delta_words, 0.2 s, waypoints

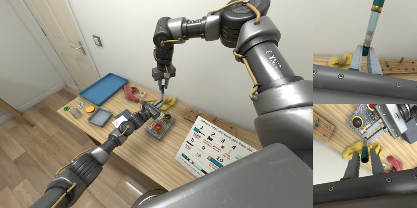R 37 435 517, 1 100 1, -94 1 -33, 23. L 35 555 517, 70 0 71, 71 0 -70, 12. Base. Head -20 48. Camera 749, 0 74 67, 100 0 0

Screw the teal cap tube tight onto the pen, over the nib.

R right 0 ccw 28 L right 0 close 12 B500500500
